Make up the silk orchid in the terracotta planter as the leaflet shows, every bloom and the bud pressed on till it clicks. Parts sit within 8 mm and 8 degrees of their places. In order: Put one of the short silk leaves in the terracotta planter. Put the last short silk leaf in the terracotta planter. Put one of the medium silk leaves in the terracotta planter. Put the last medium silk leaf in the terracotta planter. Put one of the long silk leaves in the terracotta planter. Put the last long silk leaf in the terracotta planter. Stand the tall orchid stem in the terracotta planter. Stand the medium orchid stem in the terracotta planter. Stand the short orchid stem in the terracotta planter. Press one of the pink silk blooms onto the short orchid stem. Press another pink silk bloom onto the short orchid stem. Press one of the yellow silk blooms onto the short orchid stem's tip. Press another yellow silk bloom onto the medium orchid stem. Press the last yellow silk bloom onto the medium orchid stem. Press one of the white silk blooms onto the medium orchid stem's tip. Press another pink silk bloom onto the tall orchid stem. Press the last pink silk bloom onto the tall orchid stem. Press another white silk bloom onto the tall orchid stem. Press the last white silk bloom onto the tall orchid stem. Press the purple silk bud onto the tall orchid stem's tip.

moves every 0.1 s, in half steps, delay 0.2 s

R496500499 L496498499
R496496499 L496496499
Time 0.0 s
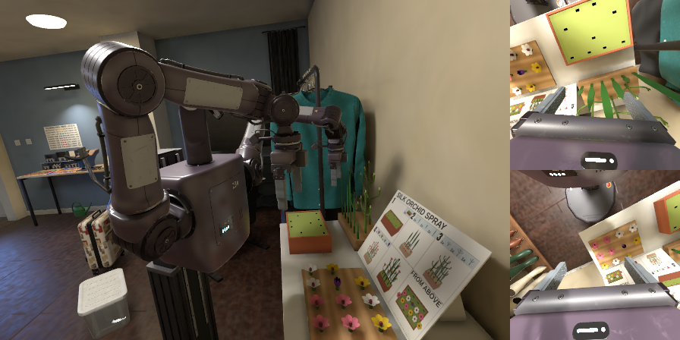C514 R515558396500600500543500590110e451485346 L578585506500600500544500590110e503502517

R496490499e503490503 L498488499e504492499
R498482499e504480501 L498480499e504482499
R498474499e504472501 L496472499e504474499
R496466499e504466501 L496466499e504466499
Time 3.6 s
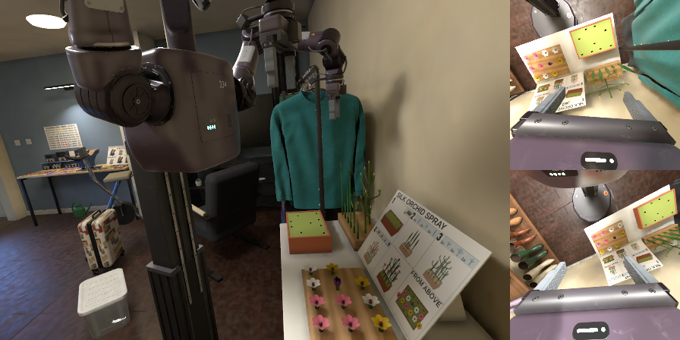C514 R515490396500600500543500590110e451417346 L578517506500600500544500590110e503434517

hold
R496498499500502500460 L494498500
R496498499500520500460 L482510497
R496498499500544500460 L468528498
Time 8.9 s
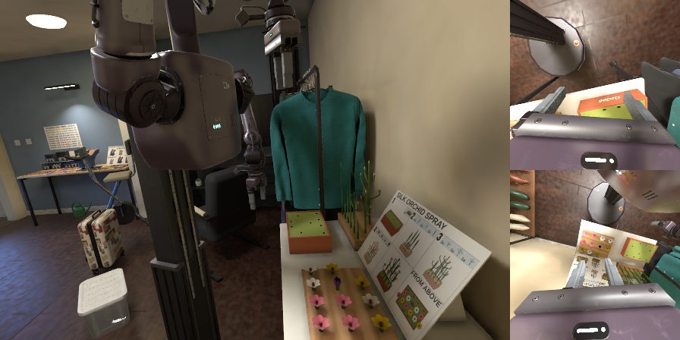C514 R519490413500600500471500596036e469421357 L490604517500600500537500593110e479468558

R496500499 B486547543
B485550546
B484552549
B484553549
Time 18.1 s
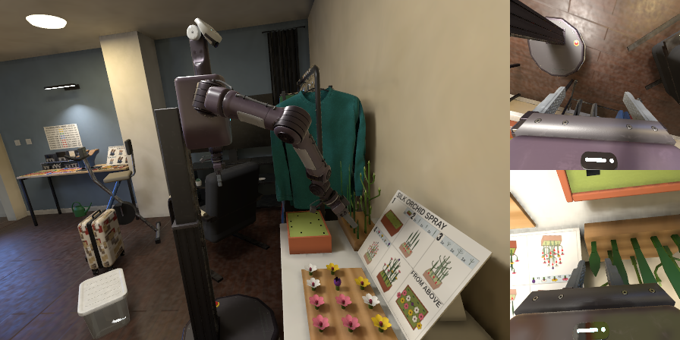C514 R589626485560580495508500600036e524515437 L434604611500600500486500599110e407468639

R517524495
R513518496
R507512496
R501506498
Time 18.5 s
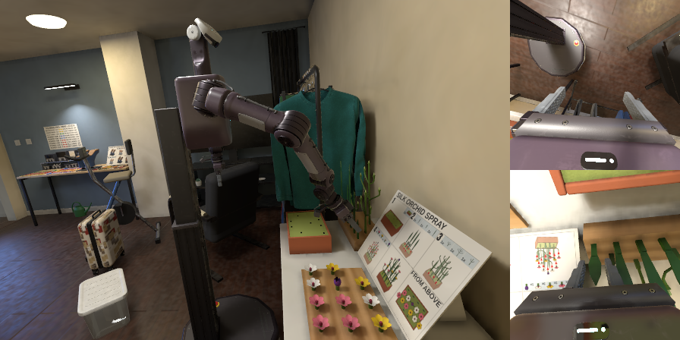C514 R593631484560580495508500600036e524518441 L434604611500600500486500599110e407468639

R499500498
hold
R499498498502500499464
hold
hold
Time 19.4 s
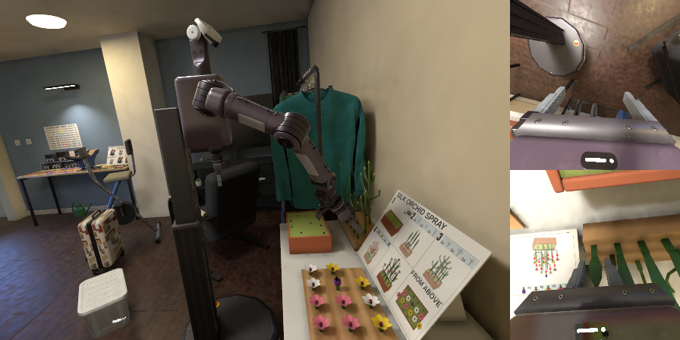C514 R593632484560580496508499600024e524519441 L434604611500600500486500599110e407468639

hold
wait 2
R498478499e507482496
R498456499
R499440498
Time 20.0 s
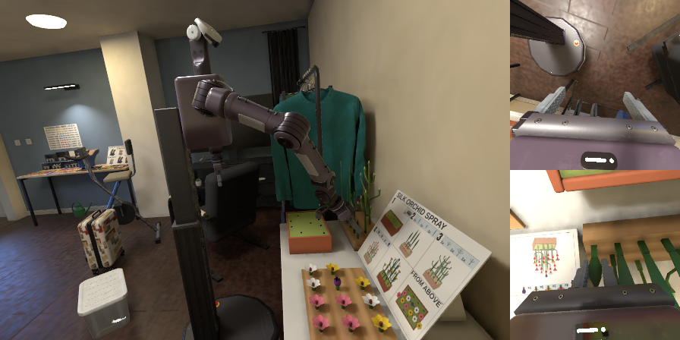C514 R593630484560580496508499600024e525517440 L434604611500600500486500599110e407468639

R499434496
R496440493500494500500
R494454487498488501500
R492472479499480502500e493466469
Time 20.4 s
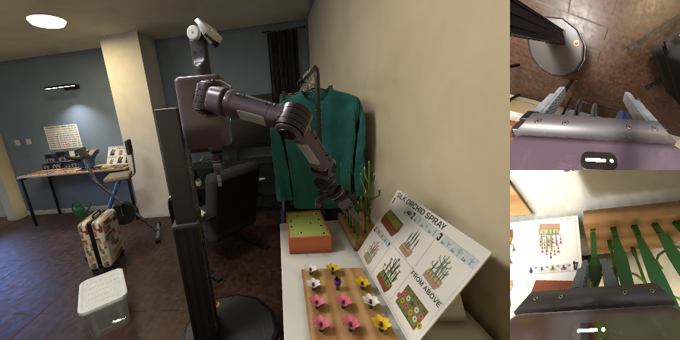C514 R593617483560580497506499600024e524510433 L434604611500600500486500599110e407468639

R491486474501474504500e491468469
R486492471501472504500e483474463
R476494473501470504500e473484456
R464492483501472502500e469494457
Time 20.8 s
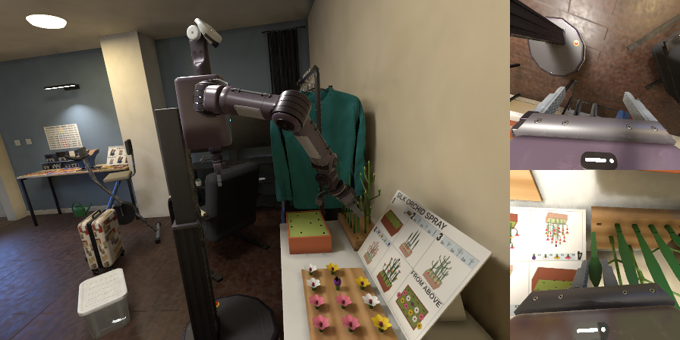C514 R591613478558581507488500599024e522503425 L434604611500600500486500599110e407468639

R449492496499480502500
R430492515498490501500
R415494532500498500500
R408494542500506500500e492508494
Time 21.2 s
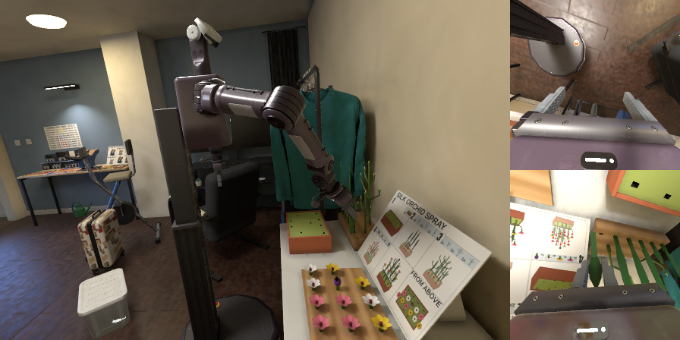C514 R580611478555582515473500596024e515501417 L434604611500600500486500599110e407468639

R408494550501512498500e502514506
R409496554501516498500e511520518
R409496554499518498500
R412496556499520498500
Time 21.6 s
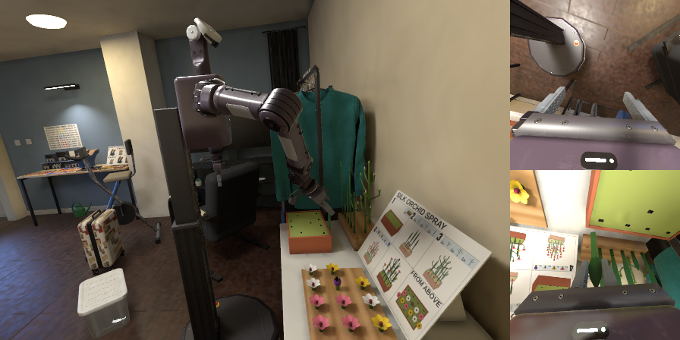C514 R557610490557582510482500598024e515504417 L434604611500600500486500599110e407468639

R414498557501522498500
R414498557501522496500
R419498554499520496500
R431500544499518498500
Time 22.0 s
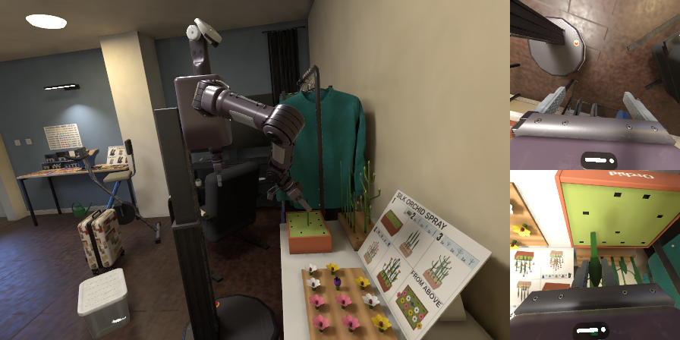C514 R541610501559581502497500600024e516518425 L434604611500600500486500599110e407468639

R448504531499514498500
R468508519501508498500
R486510508
R496508501500502500500
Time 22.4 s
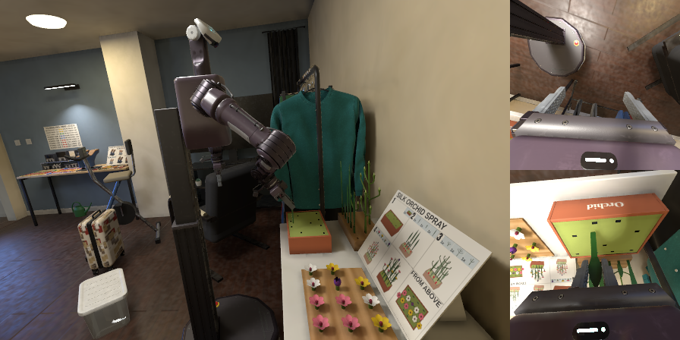C514 R528611510560580496508499600024e511531431 L434604611500600500486500599110e407468639

hold
hold
hold
hold
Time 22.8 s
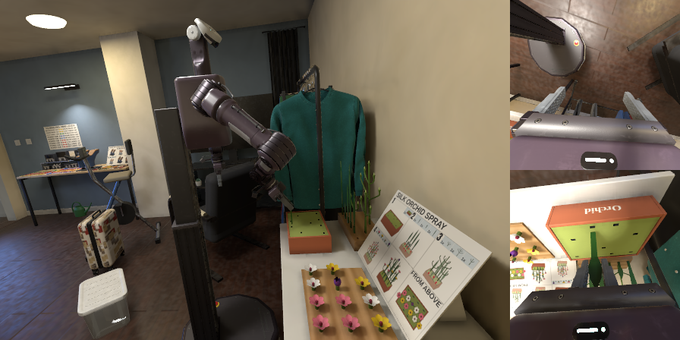C514 R529611510560580495508500600024e511532432 L434604611500600500486500599110e407468639

hold
hold
R498508499
R495514497
R496514499
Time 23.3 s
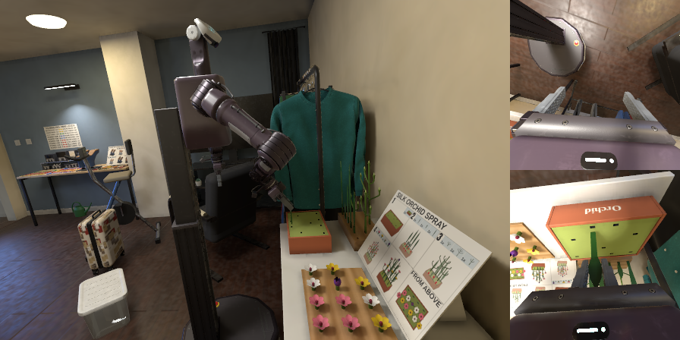C514 R528612510560580495508500600024e511532433 L434604611500600500486500599110e407468639

R498512499
R499512498
R499516496
R499522498501500502500
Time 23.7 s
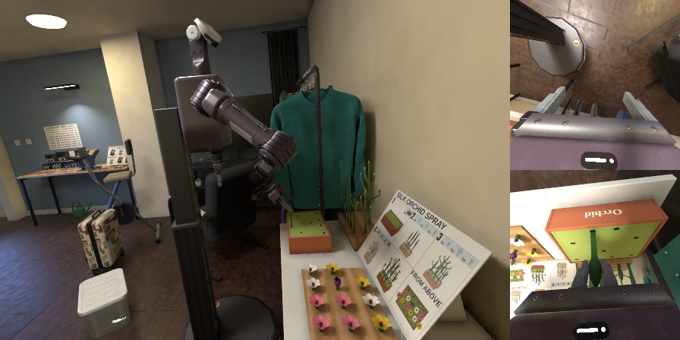C514 R528615510560580495508500600024e513532435 L434604611500600500486500599110e407468639

R499528498
R499530498501500502500
R499530498501500502500
R499524498
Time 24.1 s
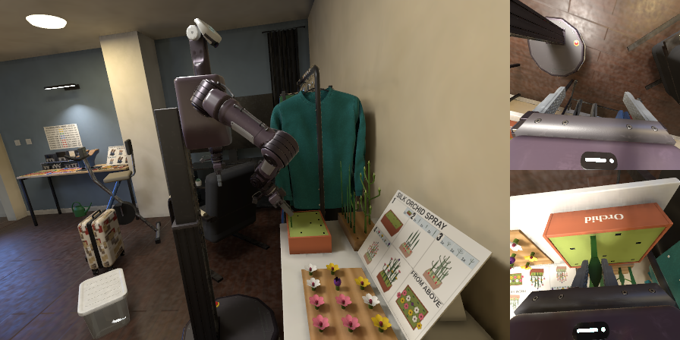C514 R528621510559580495509500600024e514532438 L434604611500600500486500599110e407468639

R499516498
R499506498
hold
hold
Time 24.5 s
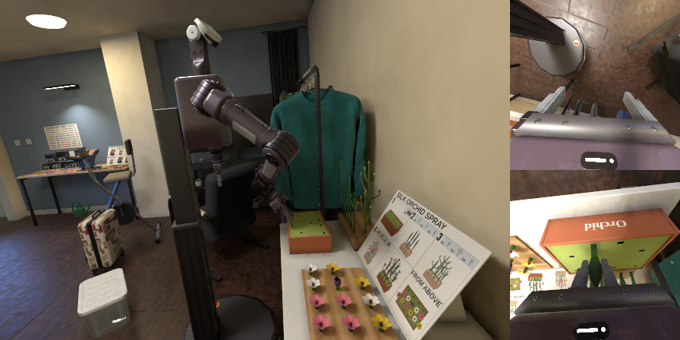C514 R528625510559581495509500600024e515532440 L434604611500600500486500599110e407468639

R498500499500500500512
Re505496505
hold
hold
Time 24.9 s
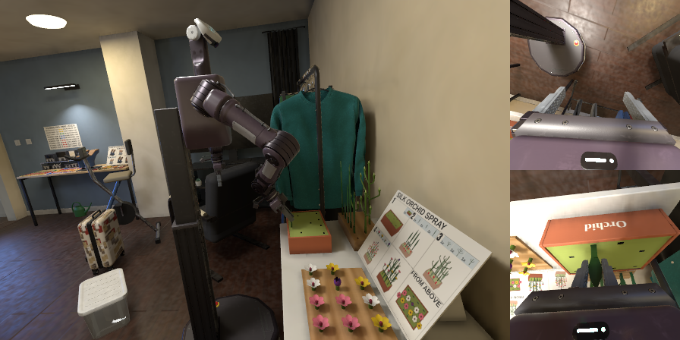C514 R528625510559581495508500600024e515532440 L434604611500600500486500599110e407468639

R499500496
hold
hold
hold
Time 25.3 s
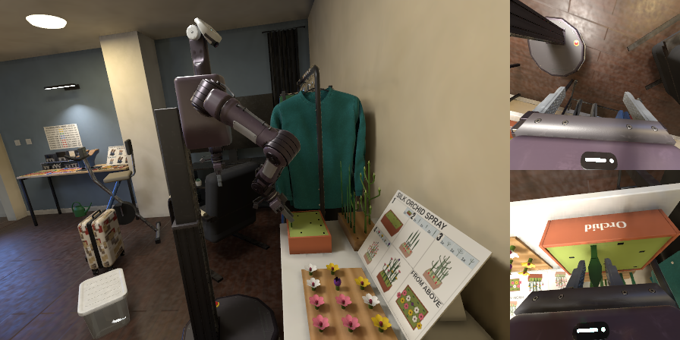C514 R528625510559581495508500600036e516532440 L434604611500600500486500599110e407468640

R489484499
R482472501
R489472499500498500500
R510474497502494499500
R543474496501486498500
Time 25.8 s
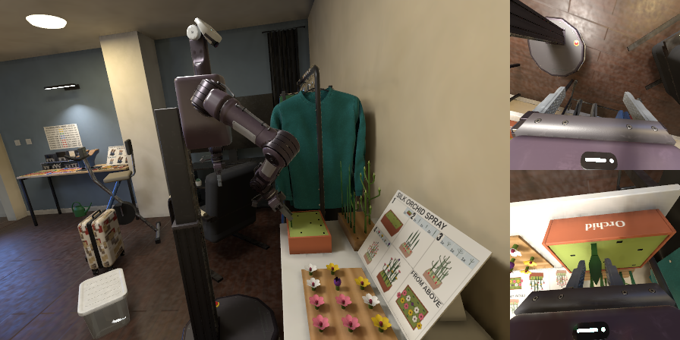C514 R526622510559581495508500600036e514532438 L434604611500600500486500599110e407468640

R570472497499478498500
R589470498499476498500e534436488
R597470498499476498500e535430492
R602470501499476498500e527436492
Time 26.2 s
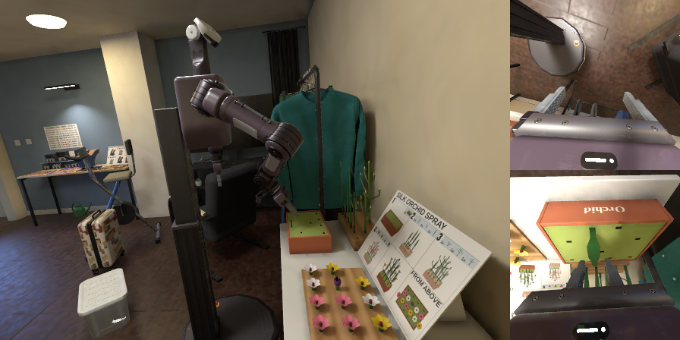C514 R538616510560580503496500600036e520521435 L434604611500600500486500599110e407468640

R601472503501478498500e519446495
R602478509501482498500e516464506
R602484517501486498500e516480519
R595494529500496500500e518500541
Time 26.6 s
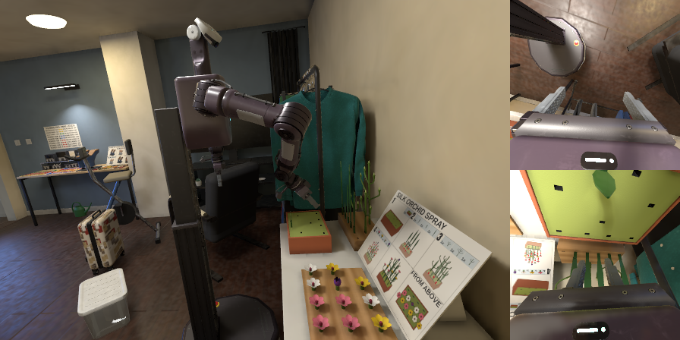C514 R561610511560579513478500598036e525509435 L434604611500600500486500599110e407468639

R587506542500510500500e518522564
R564522553500522500500e513542584
R543530557500530500500e506550596
R523532554501532502500
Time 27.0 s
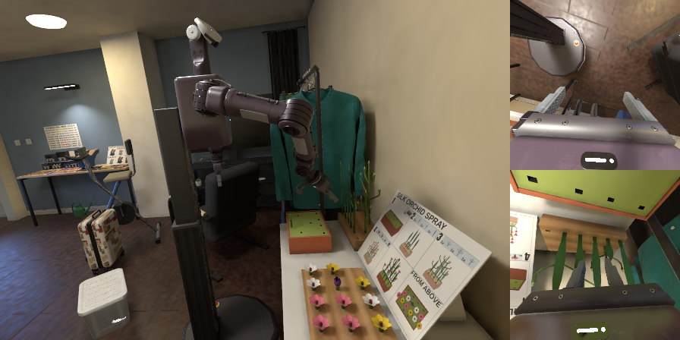C514 R582610519560579512480500598036e529513448 L434604611500600500486500599110e407468639

R513532546501530502500
R513536532500524500500
R520538519500516500500
R521532509500508500500
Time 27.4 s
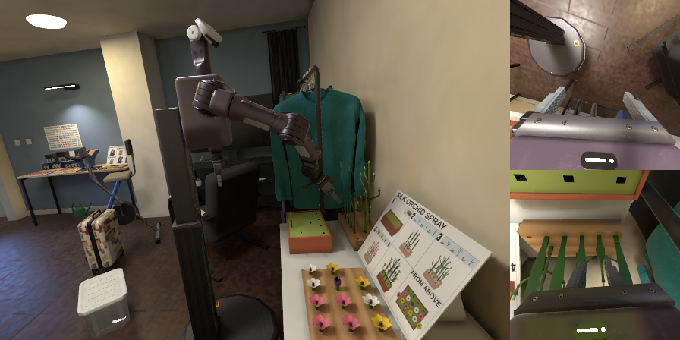C514 R588618530560580499502500600036e527524467 L434604612500600500486500599110e407468639

R515522502
R508510498
hold
hold
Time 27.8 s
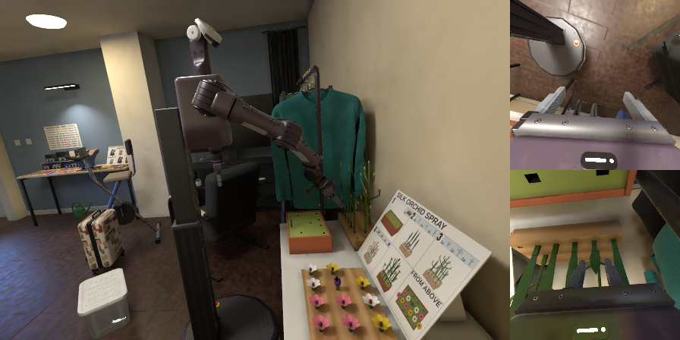C514 R592625532560580495508500600036e524527474 L434604611500600500486500599110e407468639

hold
hold
R505510496
R512520497
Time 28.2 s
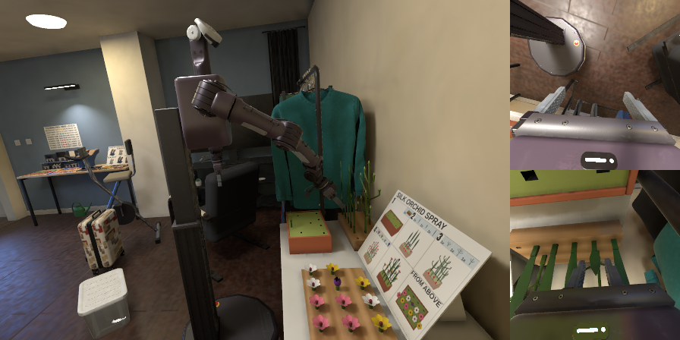C514 R592625532560580495508500600036e524527474 L434604611500600500486500599110e407468639

R515524496
R518522497
R512518497
R505512496
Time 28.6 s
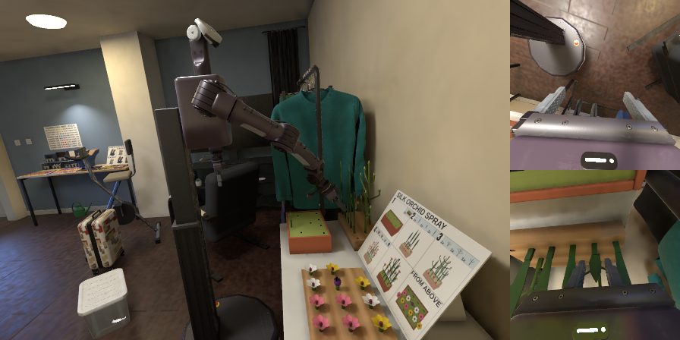C514 R596630532560580495508500600036e522529480 L434604611500600500486500599110e407468639

R503504497
hold
hold
R497498497502500499464
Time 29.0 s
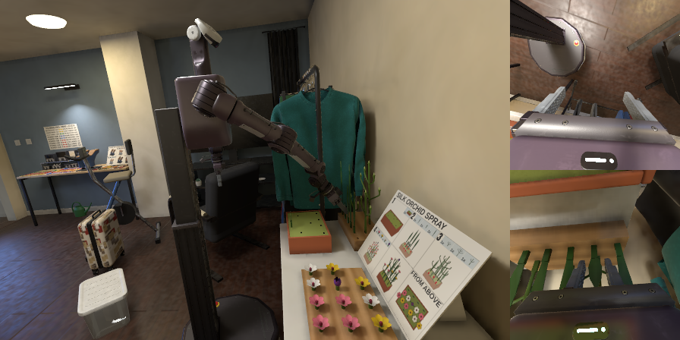C514 R597632532560580495508500600036e520530482 L434604611500600500486500599110e407468639

hold
hold
hold
hold
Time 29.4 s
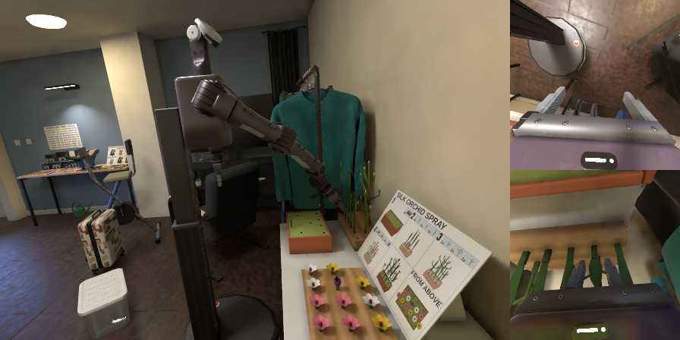C514 R597632532560580496508499600033e521530482 L434604611500600500486500599110e407468639

hold
hold
hold
R499478498e510486497
R499456498e522474481
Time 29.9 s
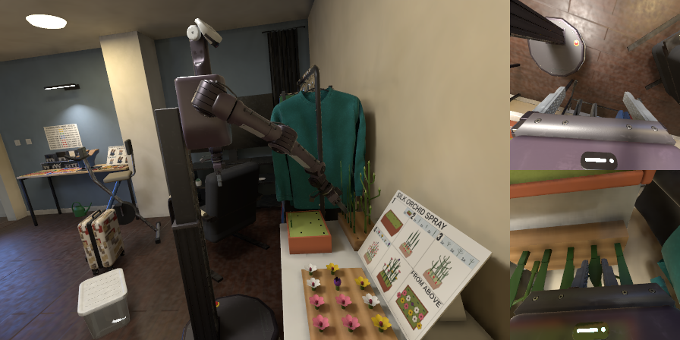C514 R597632532560580496508499600024e521530482 L434604611500600500486500599110e407468639

R499440496
R493434498
R481432497499494502500
R462436498499484502500
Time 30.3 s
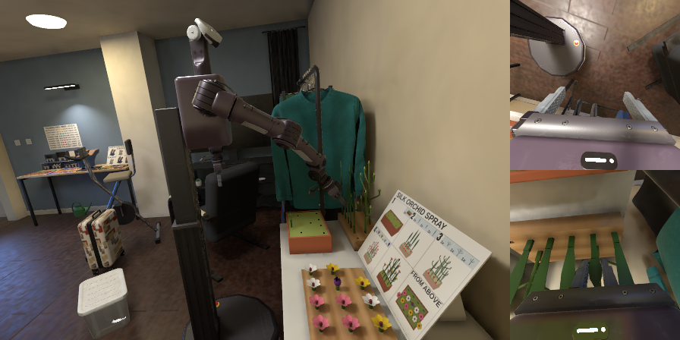C514 R597620532560580496507499600024e526524474 L434604611500600500486500599110e407468639

R446448499501476502500e518466439
R437462497501470504500e513466442
R450476493499470504500
R470486488499472504500
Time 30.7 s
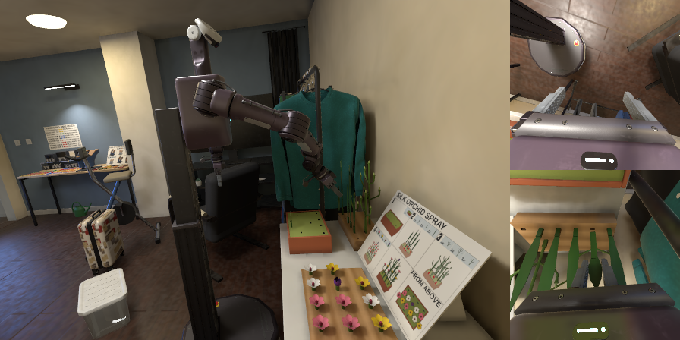C514 R586609532558581506490500600024e530516460 L434604611500600500486500599110e407468639

R487496477499470504500
R498502463499468502500
R494506456499466502500
R485508454499464504500e495470452
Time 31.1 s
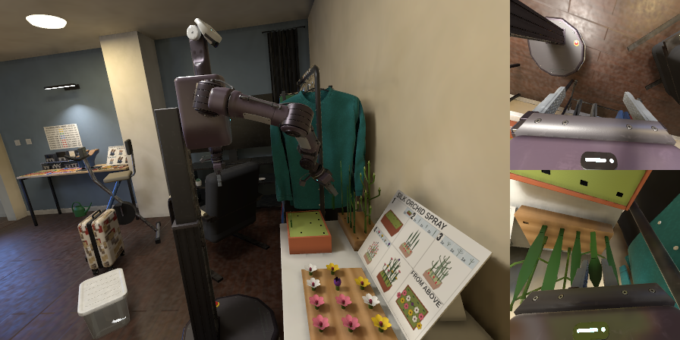C514 R582607527553583518468500595024e530511449 L434604612500600500486500599110e407468639

R476506457501470504500
R462506461501476502500
R439508469
R419506477500504500500e485502469
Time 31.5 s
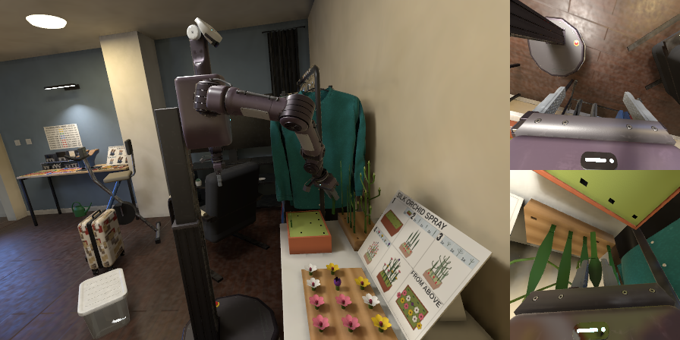C514 R576609517546584530446500584024e528506438 L434604611500600500486500599110e407468639

R409502492499520498500e489512484
R410500504501530498500e492528502
R416500513501534496500e494542514
R423498515501536496500e492552523
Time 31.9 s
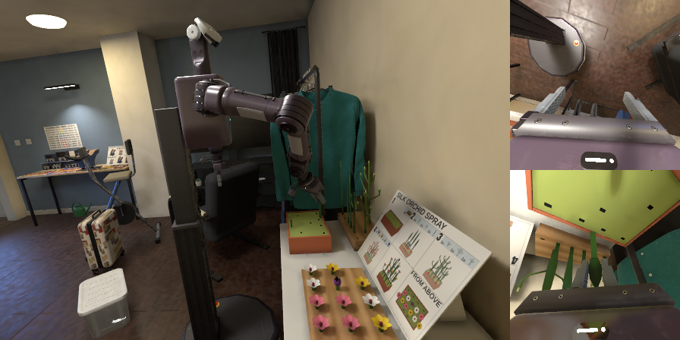C514 R556610516551583522460500592024e525509433 L434604611500600500486500599110e407468639

R428496516501536496500e485564527
R430498515501536496500e472580526
R432498517501534496500
R438498515501532496500
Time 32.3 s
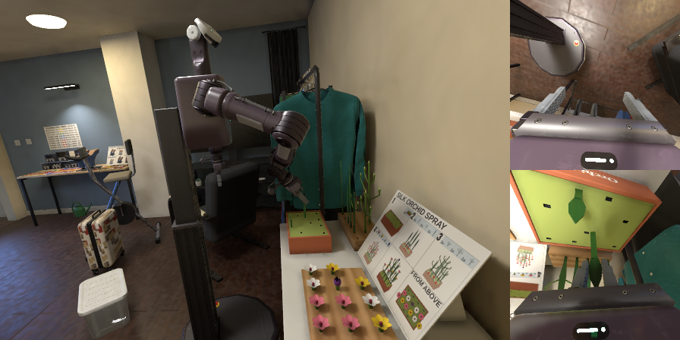C514 R542610520557582510484500599024e521523438 L434604611500600500486500599110e407468639

R449502512501528496500
R463504508499522496500
R476506505499514498500
R488510501
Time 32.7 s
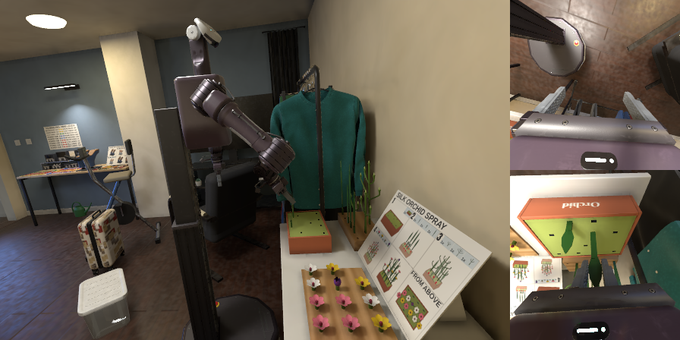C514 R531610523560580497505500600024e509540443 L434604611500600500486500599110e407468639

R496508499500502500500
hold
hold
hold
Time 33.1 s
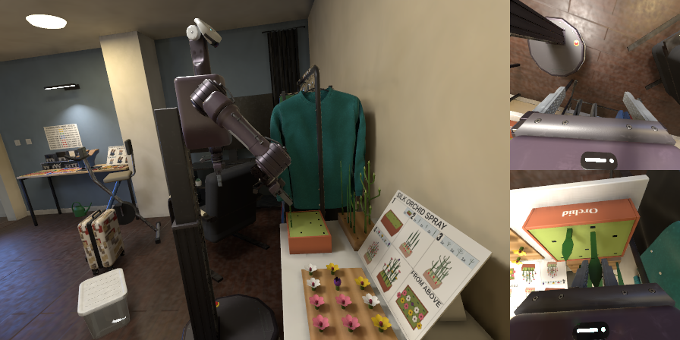C514 R530612524560580495508500600024e508542445 L434604611500600500486500599110e407468640

hold
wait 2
R499506498
R498514501
R498514501
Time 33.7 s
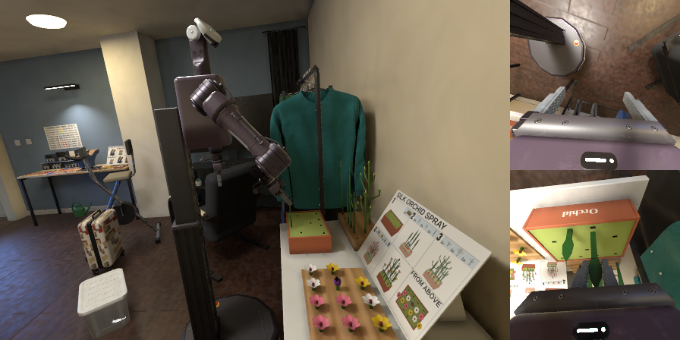C514 R530612524560580495508500600024e509541445 L434604611500600500486500599110e407468639

R499510498
R499514496
R498518499
R498522499
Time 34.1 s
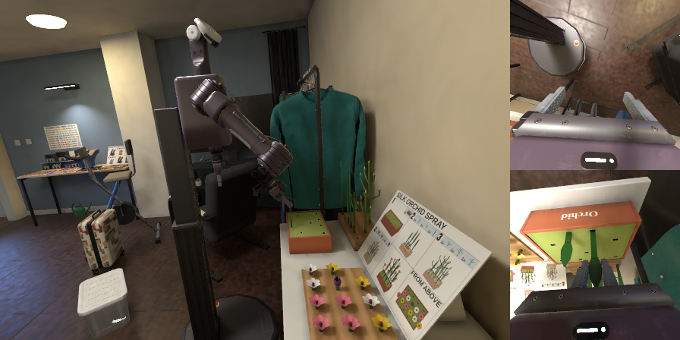C514 R530616524560580495508500600024e511540447 L434604611500600500486500599110e407468639

R499526496502500499500
R499530498502500501500
R501530498
R499522496
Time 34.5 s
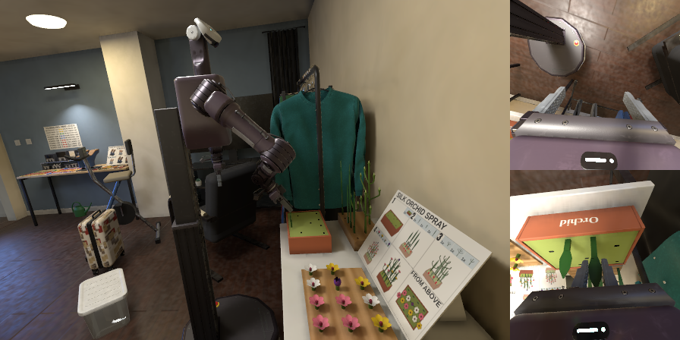C514 R530622524559580495508499600024e514538450 L434604611500600500486500599110e407468639

R498514499
hold
R499504498
hold
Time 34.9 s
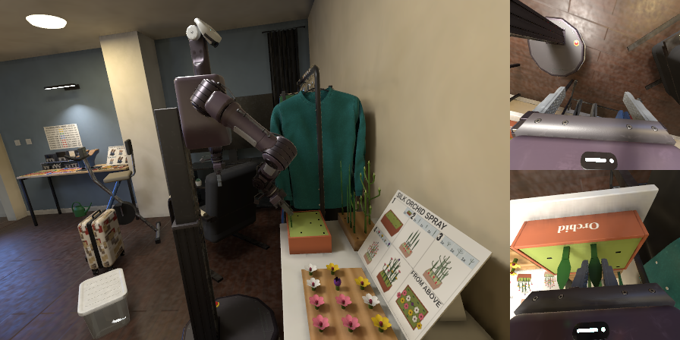C514 R530625524560580496508500600024e515538452 L434604611500600500486500599110e407468640

hold
R499500496500500500512
hold
hold
hold
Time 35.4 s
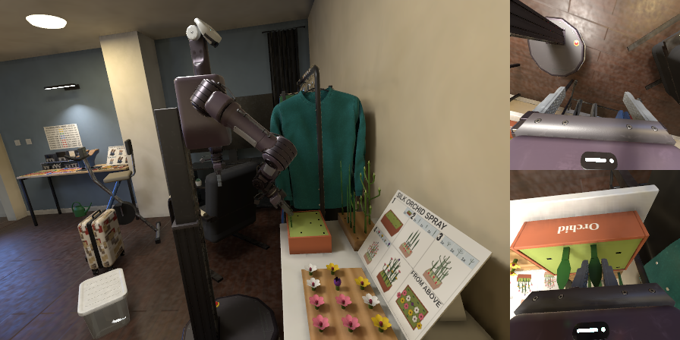C514 R530625524560580496508500600032e515538452 L434604611500600500486500599110e407468640

R498500499
hold
hold
hold
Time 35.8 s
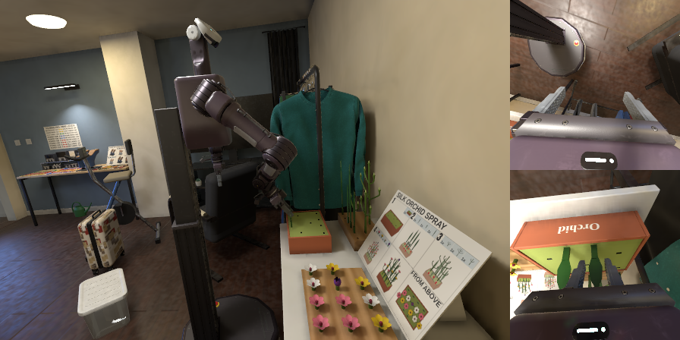C514 R530626524560580495508500600036e515538452 L434604611500600500486500599110e407468639

R489484499
R481472499
R489472499502496499500
R510478497500490500500
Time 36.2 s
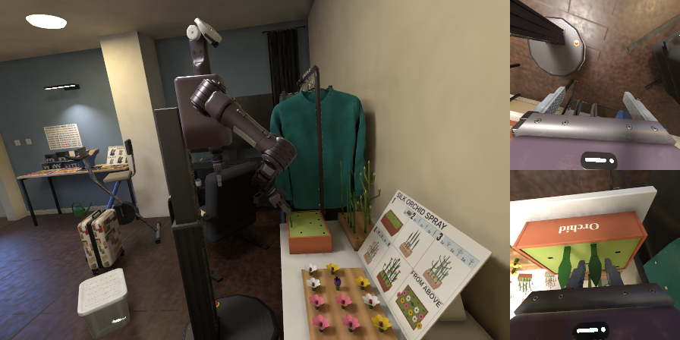C514 R528622524559580496508499600036e513539450 L434604611500600500486500599110e407468639

R543482496500482500500
R570482497501472502500
R588480496499466502500
R596478494499464502500
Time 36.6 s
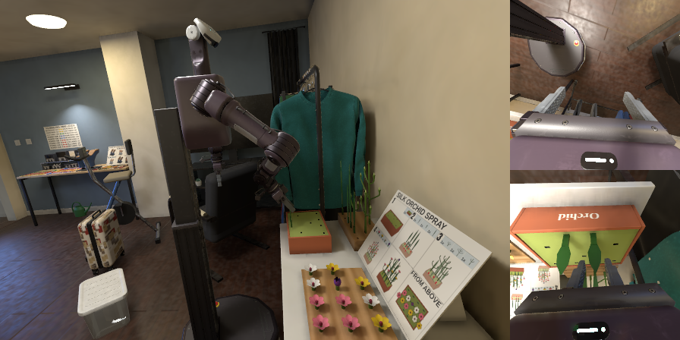C514 R536618524559581504494499600036e520530447 L434604611500600500486500599110e407468640

R600478493501466502500e540412487
R599478491501466502500e528424490
R602476492501470502500e518440489
R599478491501474502500e511458495
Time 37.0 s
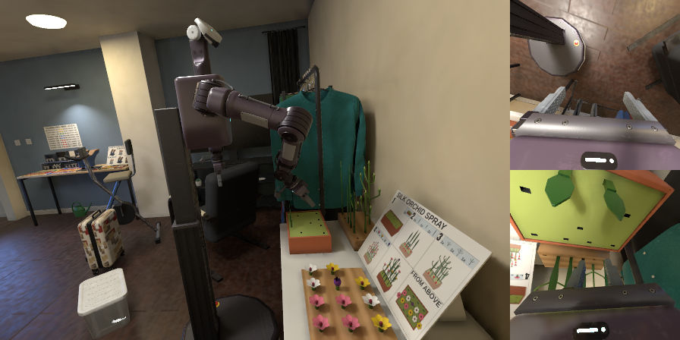C514 R559614523555581519467500595036e529511444 L434604611500600500486500599110e407468639

R589480492500484500500e507476502
R575482494e505490509
R555484495500508500500e504500515
R538488494501520498500e505504517
